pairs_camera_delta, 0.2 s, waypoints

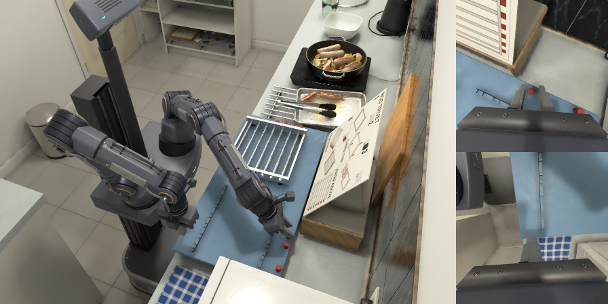R -142 248 1174, 5 69 73, 93 24 -29, 0. L 195 249 1206, 58 58 57, -4 73 -69, 27. Base. Camera 1164, -5 -69 -73

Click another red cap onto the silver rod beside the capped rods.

R: position x=+0 y=+0 z=+0 rotation rx=-0.1 ry=+0.1 rz=+0.2 | L: position x=+1 y=+0 z=+1 rotation rx=-0.3 ry=-0.4 rz=+0.0 | base forward=+0 left=+0 turn_left=+0.0
